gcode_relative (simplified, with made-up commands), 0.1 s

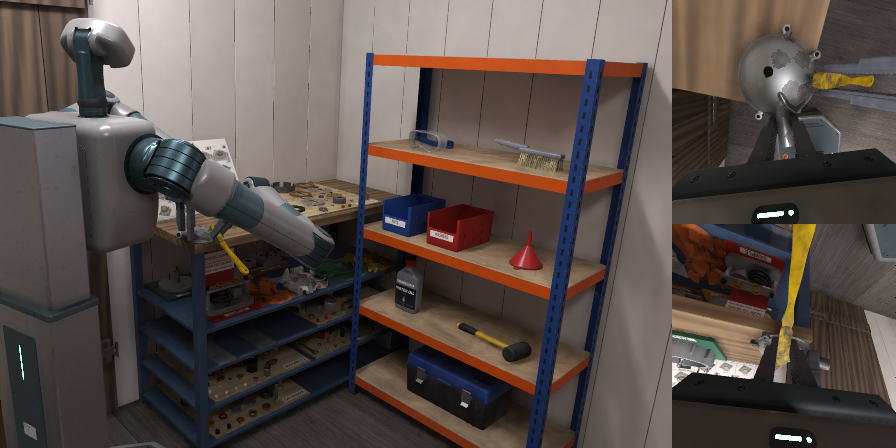R 565 88 895, 9 70 -71, -99 11 -1, 21. L 500 165 887, 0 0 -100, 7 -100 0, 26. Base. Camera -822 -1152 1470, 84 47 -28, 50 -86 4

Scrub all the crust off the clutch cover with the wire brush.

T1 G91 G1 X0.0 Y-0.7 Z-0.1 A0.0 B0.0 C0.0 S0.3
T2 G91 G1 X0.0 Y-0.6 Z0.1 A0.0 B0.0 C0.0 S1.1
